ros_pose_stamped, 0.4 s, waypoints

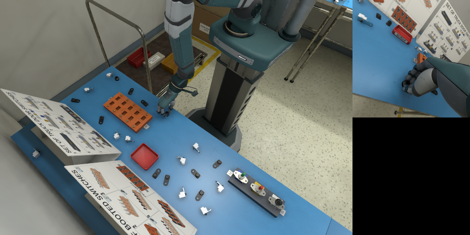R 444 -46 21, 0 0 -100, 99 -16 0, 14, tips 15 32 125, 24 61 126, 7 61 126. Base. Camera 812 384 870, -38 -37 -85, -72 69 2
pose: {position: {x: 0.4440, y: -0.0455, z: 0.0215}, orientation: {x: -0.760, y: -0.650, z: 0.001, w: 0.001}}
gripper: {position: 0.0139}
thumb: {thumb_x: 0.0150, thumb_y: 0.0321, thumb_z: 0.1250}
index: {index_x: 0.0239, index_y: 0.0612, index_z: 0.1256}
middle: {middle_x: 0.0066, middle_y: 0.0608, middle_z: 0.1261}
base: {forward: 0.0000, left: 0.0000, turn_left: 0.000}

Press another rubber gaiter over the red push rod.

pose: {position: {x: 0.4440, y: -0.0455, z: 0.0275}, orientation: {x: -0.760, y: -0.650, z: 0.001, w: 0.002}}
gripper: {position: 0.0000}
thumb: {thumb_x: 0.0151, thumb_y: 0.0379, thumb_z: 0.1230}
index: {index_x: 0.0238, index_y: 0.0588, index_z: 0.1253}
middle: {middle_x: 0.0066, middle_y: 0.0574, middle_z: 0.1242}
base: {forward: -0.0002, left: 0.0000, turn_left: 0.000}
